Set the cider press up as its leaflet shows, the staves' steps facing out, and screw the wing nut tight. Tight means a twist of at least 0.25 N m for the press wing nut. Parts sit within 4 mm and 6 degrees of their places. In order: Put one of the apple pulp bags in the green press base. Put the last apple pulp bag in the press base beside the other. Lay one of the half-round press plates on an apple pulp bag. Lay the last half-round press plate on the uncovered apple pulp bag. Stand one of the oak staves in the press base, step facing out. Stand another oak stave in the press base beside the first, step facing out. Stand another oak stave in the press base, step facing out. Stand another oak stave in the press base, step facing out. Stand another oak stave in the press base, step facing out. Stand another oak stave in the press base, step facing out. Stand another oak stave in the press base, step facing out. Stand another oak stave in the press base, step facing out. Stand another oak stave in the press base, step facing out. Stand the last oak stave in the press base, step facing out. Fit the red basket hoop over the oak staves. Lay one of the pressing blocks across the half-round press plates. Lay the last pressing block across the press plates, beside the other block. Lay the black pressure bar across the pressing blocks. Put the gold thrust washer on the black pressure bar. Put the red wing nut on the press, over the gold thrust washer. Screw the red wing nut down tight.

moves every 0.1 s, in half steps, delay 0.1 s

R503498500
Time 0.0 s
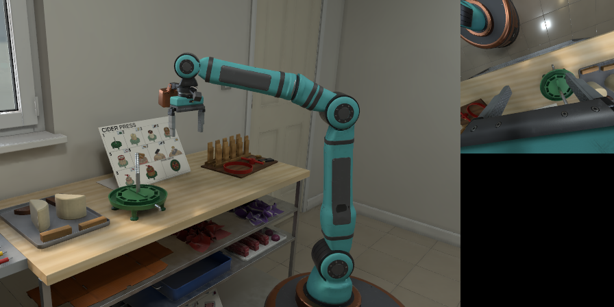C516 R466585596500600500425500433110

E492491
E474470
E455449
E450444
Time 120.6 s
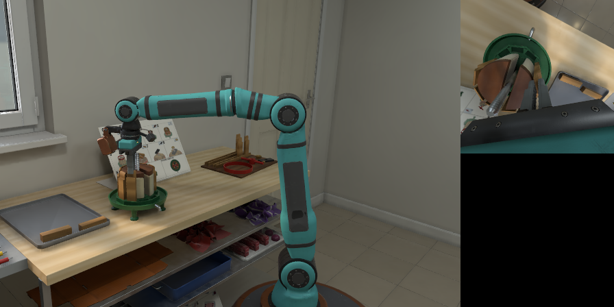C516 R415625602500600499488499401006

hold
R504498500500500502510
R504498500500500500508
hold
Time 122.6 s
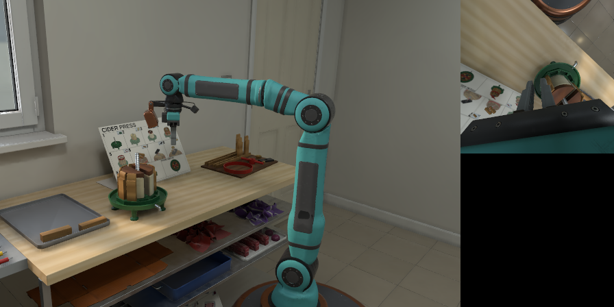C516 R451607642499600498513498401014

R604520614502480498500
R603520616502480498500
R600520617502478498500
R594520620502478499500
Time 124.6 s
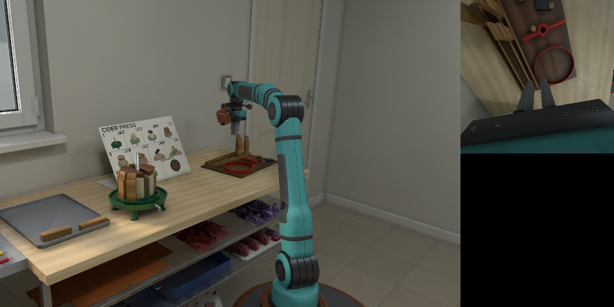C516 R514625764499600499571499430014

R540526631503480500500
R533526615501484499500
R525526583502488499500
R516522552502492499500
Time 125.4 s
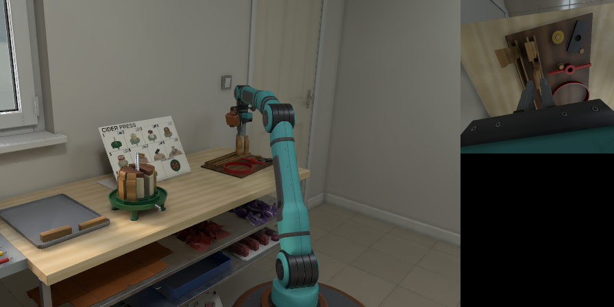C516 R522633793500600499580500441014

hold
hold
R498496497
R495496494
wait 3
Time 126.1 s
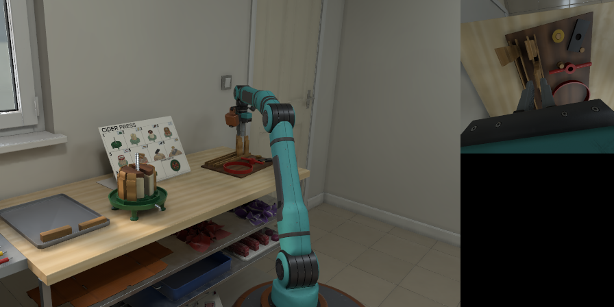C516 R522633792500600500580500440014

R499508498
R498518497502500499500
R498526497
R498524497502500499497
R500514497
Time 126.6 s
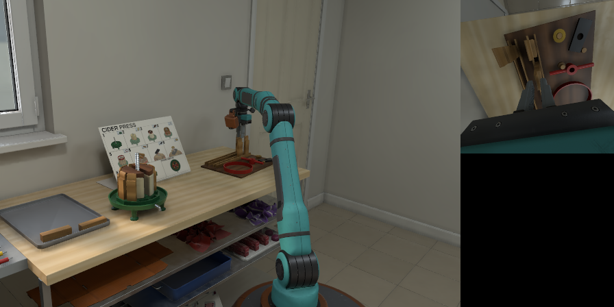C516 R521636792500600500580500440014

R500506497500500500497
hold
R500498497500500500497
hold
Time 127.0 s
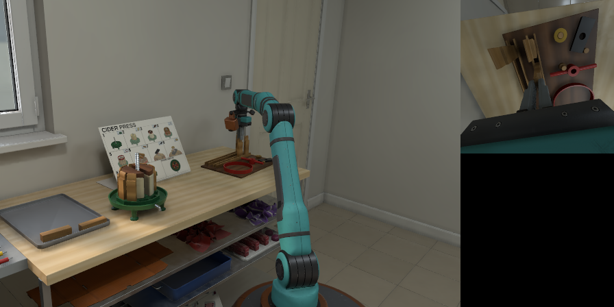C516 R521638792500600500580500440007

R500494497
R499480498
R498464497500500500507
R497454492
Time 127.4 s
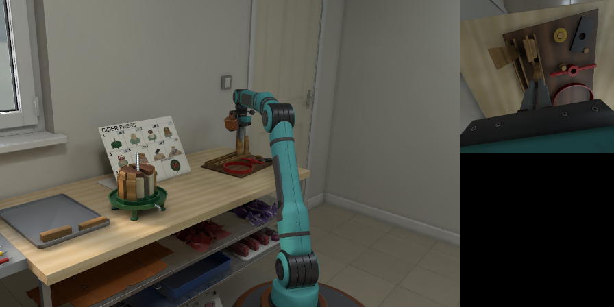C516 R522638792500600500580500440006

R495454484
R482462459500494500500
R468468429500490500500
R452474397500486500500
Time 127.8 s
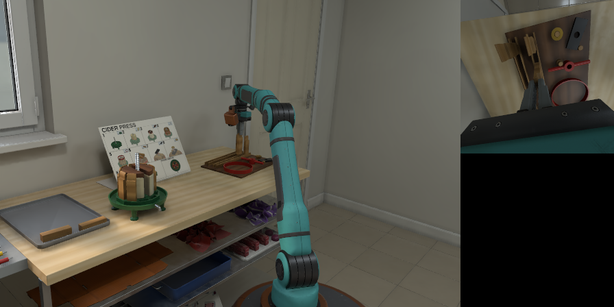C516 R520630790500600500581500441006

R443478376500484500500
R438482363500482500500
R436484361500480500500
R436488359498480501500
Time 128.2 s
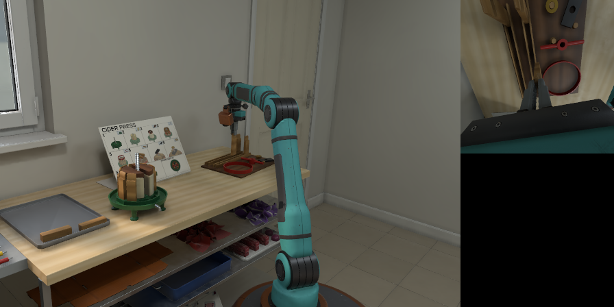C516 R511627769501600500586499449006

R437488359498480501500
R435488358498480501500
R436488358498480501500
R435490358498480501500
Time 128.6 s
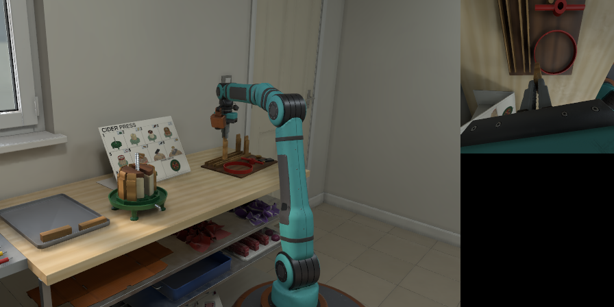C516 R499625744501600500592499461006

R435490360498482501500
R434490360498482501500
R434488359498480501500
R436488358498480501500
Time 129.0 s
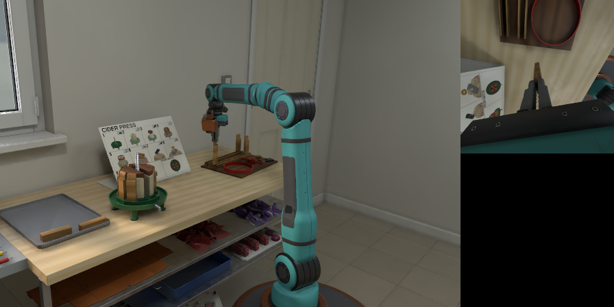C516 R487624718501600500596499472006

R435488360498480500500
R436490358498480500500
R435490360498480500500
R436490358498480502500
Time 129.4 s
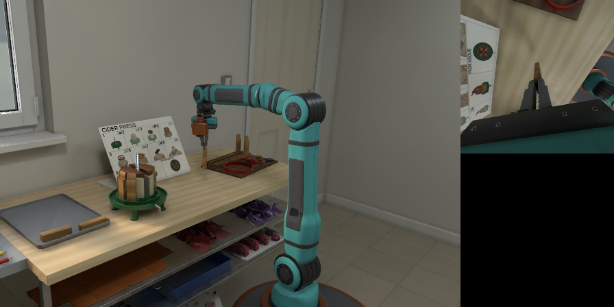C516 R475622693501600500599499485006

R435488361498482502500
R435490359498480500500
R435490360498480500500
R434492360498480500500
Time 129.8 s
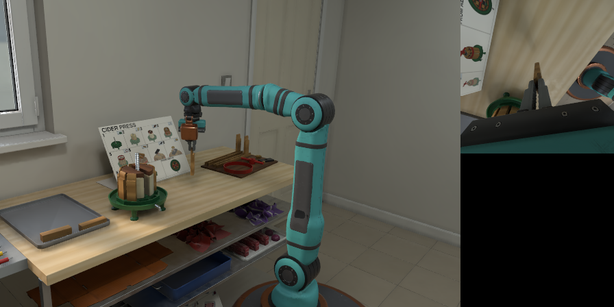C516 R463621667501600500600499497006

R432490362498482502500
R429494364498482502500
R424496367498482502500
R422502381498484500500
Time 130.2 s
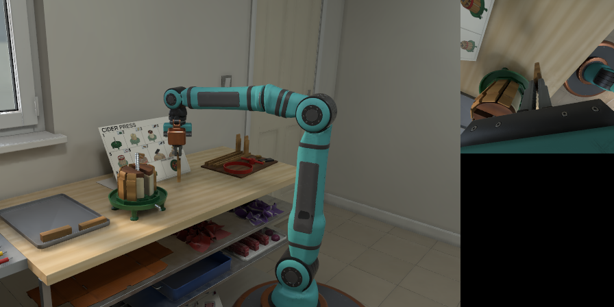C516 R451620642501600501600499509006

R423506400498486500500
R435510432
R452510460
R473504483498498502500
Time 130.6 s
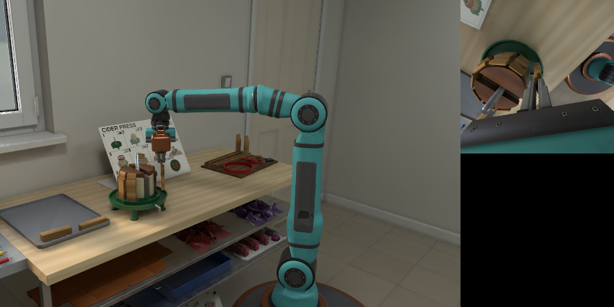C516 R437621623502600500598498518006

R489500494
hold
hold
hold
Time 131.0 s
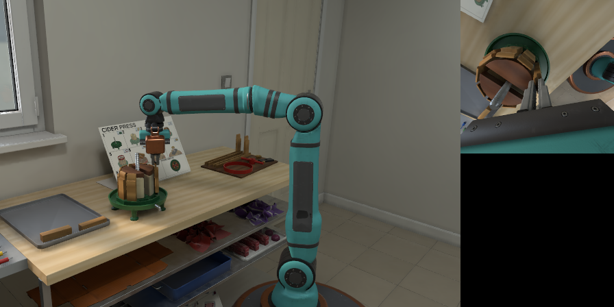C516 R434622621501600499598499519006

hold
R504498503
R506498503
hold
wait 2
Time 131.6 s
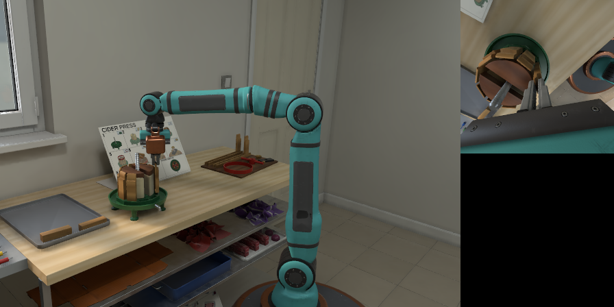C516 R434622621501600499598499519006

R500500500
R498504502
R498508502
R498510502
R500508500
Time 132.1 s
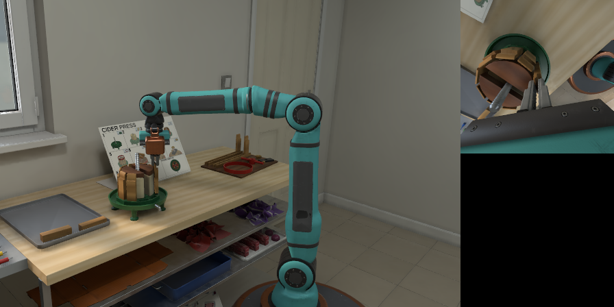C516 R433623621502600499598499519006

R502508500
hold
hold
hold
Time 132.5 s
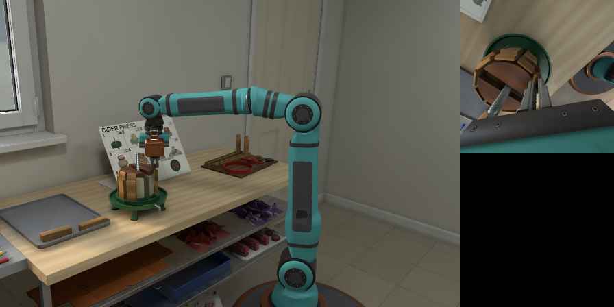C516 R433625622502600499598499519006

R502498500502500500510
R502498500502500500508
hold
hold
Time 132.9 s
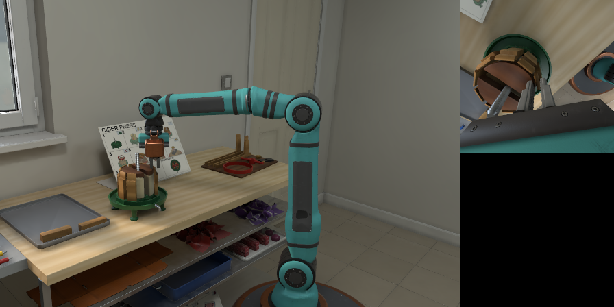C516 R433626622501600500598499519014

R504496499
R504484499
R506472503
R510470520500502500500
R520474543500506500500
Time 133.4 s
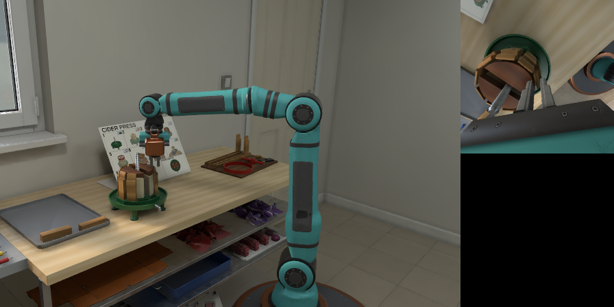C516 R433623622501600500598499519014

R537482576500510500500
R551488602500514502500
R559496623500516500500
R563500632500516500500
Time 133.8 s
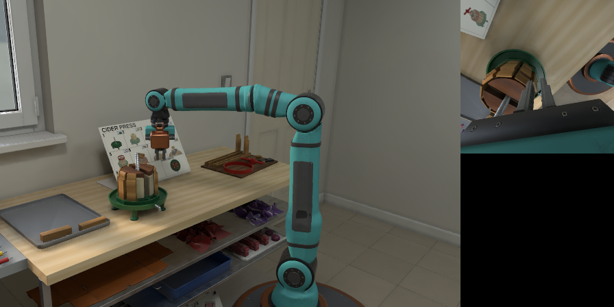C516 R438620634501600500599499514014

R564502636500516500500
R565504638502516500500
R566504638502518500500
R565506638502518500500
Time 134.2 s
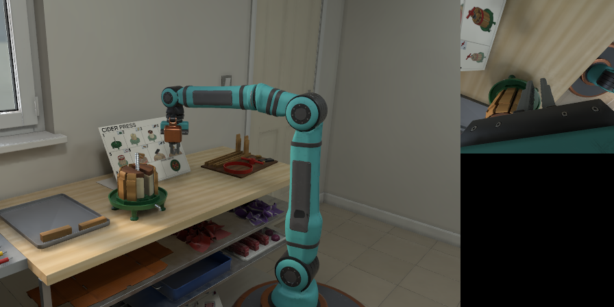C516 R450621658501600499600499503014

R565506638502518500500
R565506637502516500500
R565506637502516498500
R565506637502516498500
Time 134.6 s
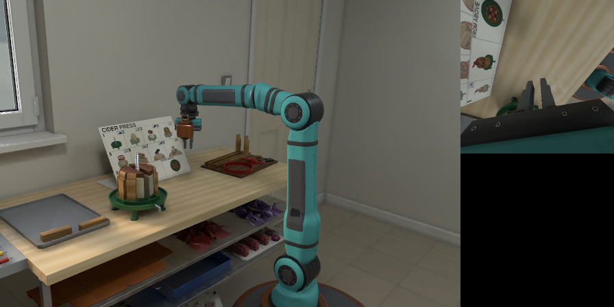C516 R461622683500600499600500492014

R564506636502518498500
R564506637502518500500
R564506638502518500500
R564506639502516500500
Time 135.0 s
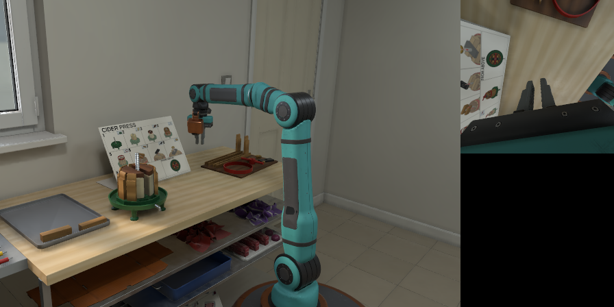C516 R472623708500600499598499482014

R564506638502516500500
R564506637502518500500
R563506636502518499500
R564506635502518499500
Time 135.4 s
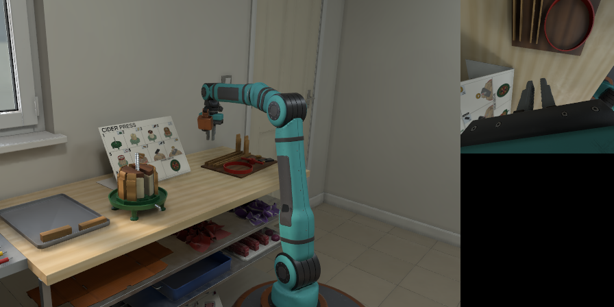C516 R484624733500600499596500471014

R562506637502516499500
R562506637502516499500
R562508637502516499500
R564508636502518499500
